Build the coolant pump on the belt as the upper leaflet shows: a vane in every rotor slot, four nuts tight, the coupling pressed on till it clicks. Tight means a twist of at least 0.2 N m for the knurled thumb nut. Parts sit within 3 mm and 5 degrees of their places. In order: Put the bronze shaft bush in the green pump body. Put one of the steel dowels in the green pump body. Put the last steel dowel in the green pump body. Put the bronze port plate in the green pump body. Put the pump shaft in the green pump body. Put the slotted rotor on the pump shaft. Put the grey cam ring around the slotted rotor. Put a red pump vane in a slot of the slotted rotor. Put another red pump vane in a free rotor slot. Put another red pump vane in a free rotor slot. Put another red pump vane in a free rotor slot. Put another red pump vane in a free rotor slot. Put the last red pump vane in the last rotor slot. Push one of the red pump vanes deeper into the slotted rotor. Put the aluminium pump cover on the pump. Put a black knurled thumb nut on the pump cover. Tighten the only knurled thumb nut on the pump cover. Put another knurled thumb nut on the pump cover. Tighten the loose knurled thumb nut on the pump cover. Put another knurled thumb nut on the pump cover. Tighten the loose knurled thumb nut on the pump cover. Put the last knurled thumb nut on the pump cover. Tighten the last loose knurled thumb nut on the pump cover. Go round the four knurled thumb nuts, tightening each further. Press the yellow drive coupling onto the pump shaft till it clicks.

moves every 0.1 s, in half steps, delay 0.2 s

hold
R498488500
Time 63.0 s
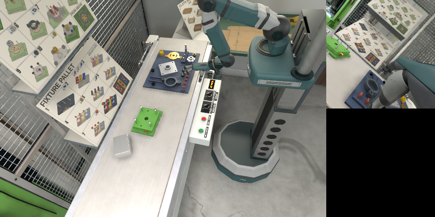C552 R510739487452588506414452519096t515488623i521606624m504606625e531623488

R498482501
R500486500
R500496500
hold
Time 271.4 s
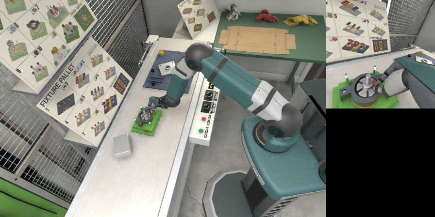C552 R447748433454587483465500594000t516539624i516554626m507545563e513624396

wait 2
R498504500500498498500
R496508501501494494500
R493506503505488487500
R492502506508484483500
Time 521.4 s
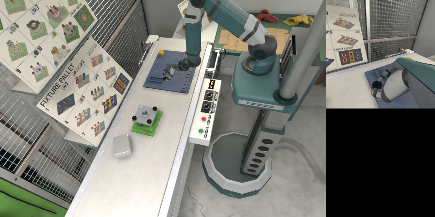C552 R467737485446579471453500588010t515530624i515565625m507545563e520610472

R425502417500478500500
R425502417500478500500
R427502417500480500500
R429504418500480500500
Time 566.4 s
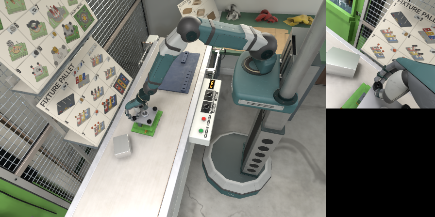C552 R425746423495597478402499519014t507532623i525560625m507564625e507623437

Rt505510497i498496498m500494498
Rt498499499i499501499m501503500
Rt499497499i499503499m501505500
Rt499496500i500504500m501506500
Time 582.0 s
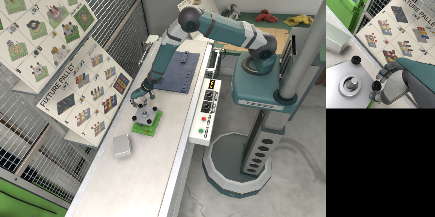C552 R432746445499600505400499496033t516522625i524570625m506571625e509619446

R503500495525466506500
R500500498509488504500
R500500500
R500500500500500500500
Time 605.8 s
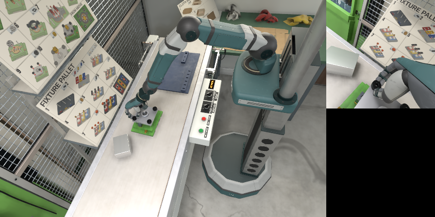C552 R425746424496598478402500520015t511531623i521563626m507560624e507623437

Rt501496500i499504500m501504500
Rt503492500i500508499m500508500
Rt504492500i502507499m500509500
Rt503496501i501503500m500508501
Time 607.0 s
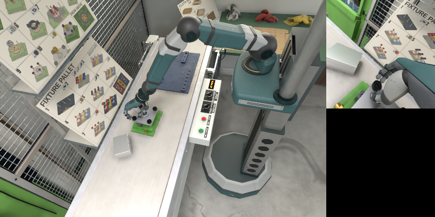C552 R425746423499600492400499500033t515523624i524571625m507570625e507623436

R506502491546436515500
R505500495532454514500
R501500496515480506500
R500500500
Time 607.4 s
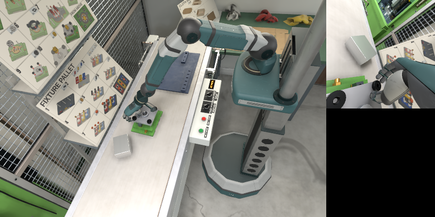C552 R425746423488597523411500455033t515523624i524571625m507570625e508623434

hold
Rt500502500i500498500m500498500
Rt500504500i500496500m500495500
Rt500504500i500496500
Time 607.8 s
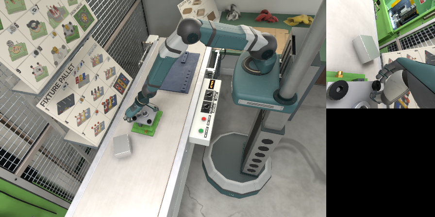C552 R425746423486596526413500451032t515523624i524570625m507570625e508623433

Rt500504500i500496500m500495500
Rt500504500i500496500m500495500
Rt500504500i500496500m500495500
Rt500499500i500498500m500501500
Rt501510497i499495498m499495497
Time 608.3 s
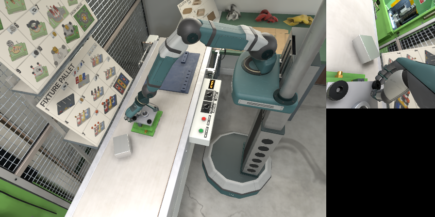C552 R425746422486596526413500451022t515528624i524565625m507564626e508623433

Rt502526491i498489496m499488494
Rt504533486i498484494m499483492
Rt503527490i498487496m499487495
Rt504529488i498486495m499485494
Rt505533486i497484495m499483493
Rt506536482i497482493m499481491
Rt506537482
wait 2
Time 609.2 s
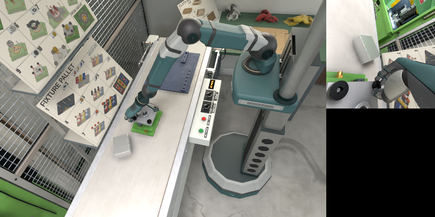C552 R426746422486596526413500451017t514531624i524562625m505562625e508623433

R498498501494508499500
R498500501487518495500i497482493m502486493
R497500503481524492500
R497500503480528489500
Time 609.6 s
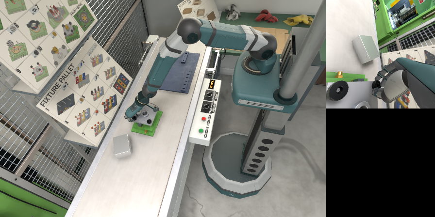C552 R425746422487596524411499454015t514531624i524562625m503560624e508623434

R498500501479528491500
R500500502479528493500
R499500504479530493500
R499502504479530495500t510537482
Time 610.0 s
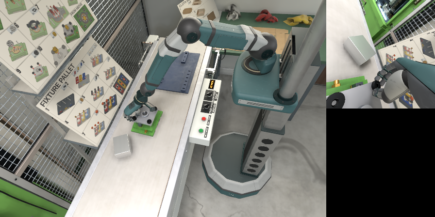C552 R425745423496599512404499472016t512531624i525562625m506561624e507623435

R499502504478530497500
R501502504478530497500
R501502504478530497500
R501502504480530499500t512537482m499482493
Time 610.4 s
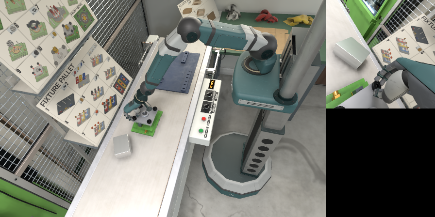C552 R425745423499600499401499490016t511531624i525561625m506562624e507623436

R501502504479528501500
R501502504479528501500t515536482i496483493m499481492
R501502504485520501500
Rt517536482
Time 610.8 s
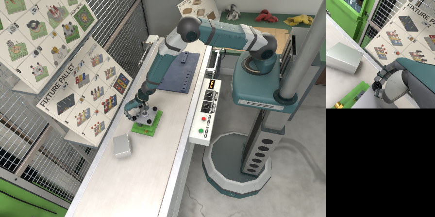C552 R425745423497599484401499511015t508532623i525561625m506563625e507623437

R500508502499502498500
Rt507528486i497487494m498482491
R498502500500500500500
hold
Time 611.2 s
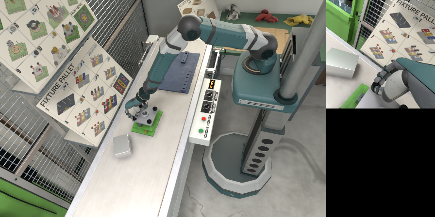C552 R425744423495597478402500519007t512538621i524558624m508563625e507622437

hold
hold
hold
R500500500
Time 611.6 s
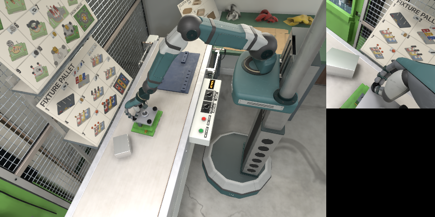C552 R425744423495597478402500519007t512538622i523558624m508563625e508622437

hold
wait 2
R500506500t507527487i498488495m498483492
R500510500t505514494i499496498m498491495
R500512500t504495501i500507501m499502499
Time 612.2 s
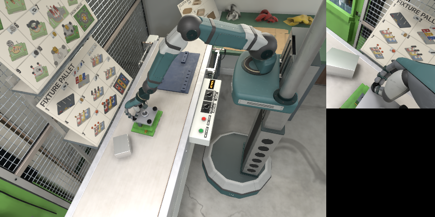C552 R425744423495598478402499519008t512538622i523558624m508563625e508622437

R500512500502498499500t503486503i501512502m499508501
R499512498519476496500t504483503i501513502m500509501
R500510492538450496500t504481504
R503512488547436501500t503481503i500503500m500502500
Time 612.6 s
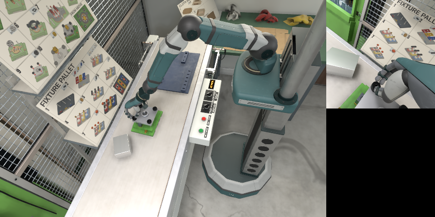C552 R425744423497598483401499513019t514535622i524568625m507569625e507622437

R507512489548432505500t502480504
R510514492549434509500t501479503i500499500m500499500
R506506493544440514500t499494501
R503500495528462513500t498505499
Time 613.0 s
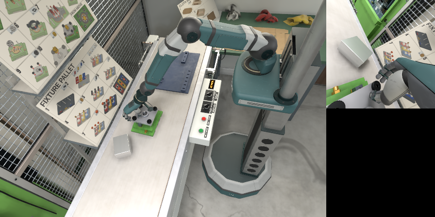C552 R425746423494599515406500467040t517516625i524571626m507571625e507623434

Rt498509499
R500500500502498500500
R500500500
hold
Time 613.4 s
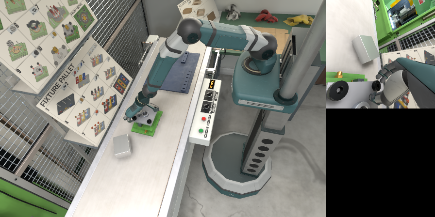C552 R425746422485596526413500451034t515521624i524570626m507571625e508623433

Rt500501500
hold
Rt500504500i500494500m500495500
Rt500505500
Rt500505500i500494500m500495500
Rt500505500i500494500m500495500
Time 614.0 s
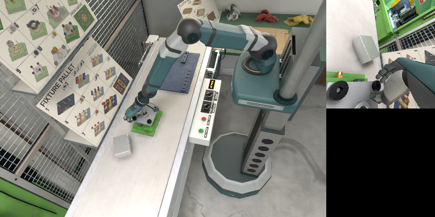C552 R425746422486596526413500451029t515524624i524568626m507568625e508623433

Rt500504500i500498500m500495500
Rt500500499i499498500m500499500
Rt501515496i498491497m499494497
Rt503529489i497484494m499487493
hold
Rt503528489i498484494m500487494
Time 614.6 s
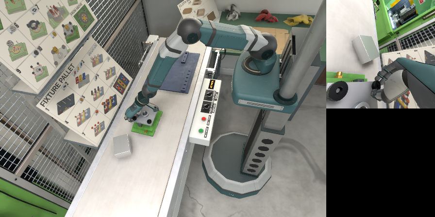C552 R425746422486596526413500451018t515530624i524562625m506563625e508623433

hold
Rt504528489
Ri497486495m499487495
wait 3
R500500502497506497500
R498500501489516495500
R497498503483524492500
